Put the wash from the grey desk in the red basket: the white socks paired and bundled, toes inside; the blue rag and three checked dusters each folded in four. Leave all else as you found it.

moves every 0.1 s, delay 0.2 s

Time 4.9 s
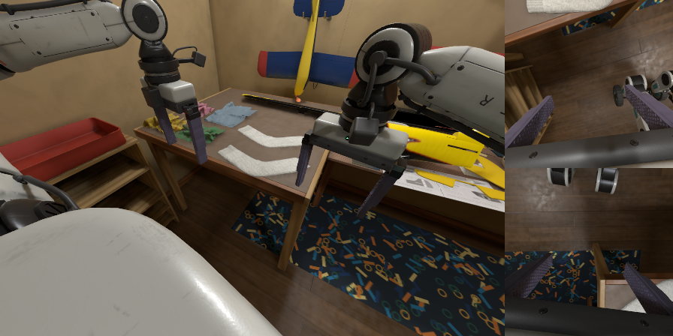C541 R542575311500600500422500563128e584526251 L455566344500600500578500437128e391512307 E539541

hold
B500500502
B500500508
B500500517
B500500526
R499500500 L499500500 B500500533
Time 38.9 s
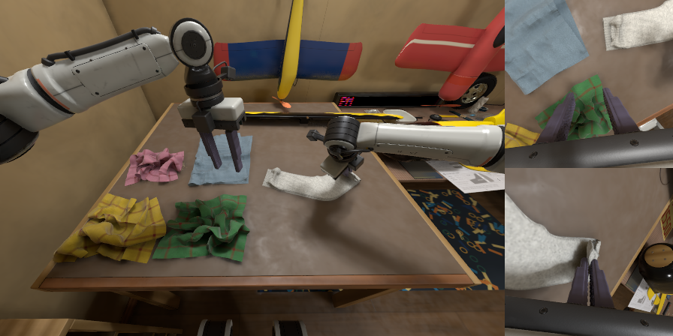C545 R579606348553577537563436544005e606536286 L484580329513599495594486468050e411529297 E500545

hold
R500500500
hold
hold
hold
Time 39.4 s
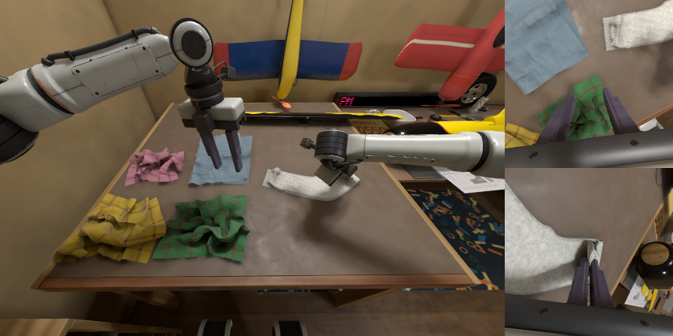C545 R579606347555575538561433542005e605536286 L484580329513599495594486468050e411529297 E500545

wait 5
R500500500500500499510
R500500500500500499504
R500501500500500500510
hold
R499500499
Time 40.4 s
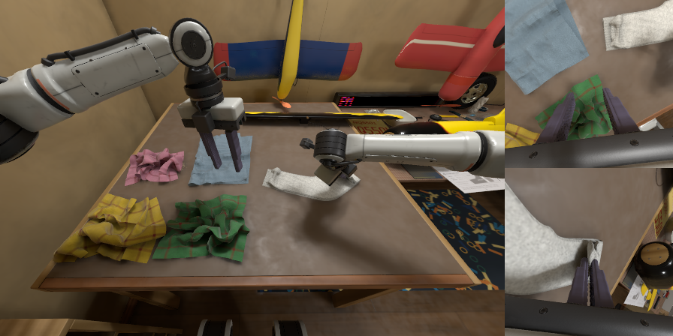C545 R579606347555574538561433542014e605536287 L484580329513599495594486468050e411529297 E500545

hold
R499500500500500500508
hold
R499500499500500500504
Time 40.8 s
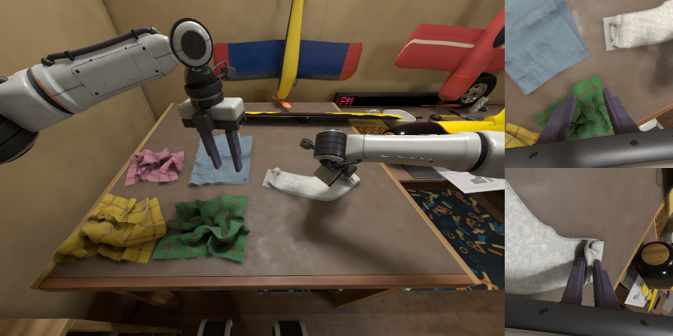C545 R579606347555574538561433542023e605536287 L484580329513599495594486468050e411529297 E500545

R497496497499500501500
R494490496497500503500
R492484494495501507500
R491480493494501510506
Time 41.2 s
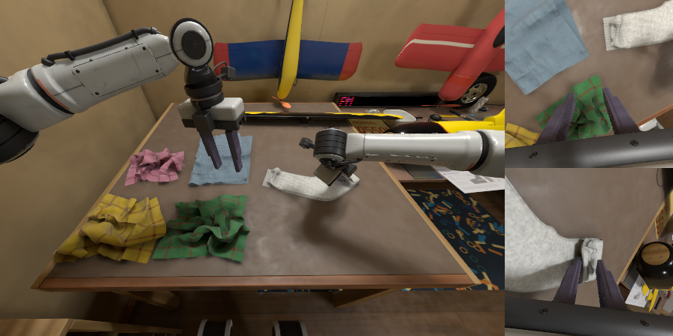C545 R577604345552577536564437544027e605535287 L484580329513599495594486468050e411529297 E500545

R494484496493500511500
R498491499492500511505
R502496502491500512500
R505498503490500513504
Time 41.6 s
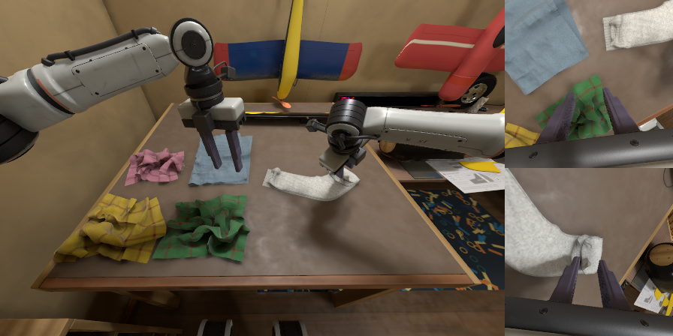C545 R574598344540587528572451549038e609532283 L484580329513599495594486468050e411529297 E500545

R507499504490500514500
R507499505490500515505
R508499506490500515500
R509499506490500514505
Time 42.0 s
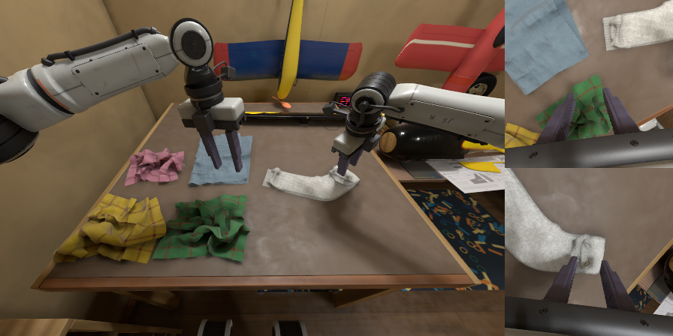C545 R577597346517598511581480555047e613533280 L484580329513599495594486468050e411529297 E500545

R508499506491500513500
R507499505492500512504
R506500504493500510500
R505500503495500508500
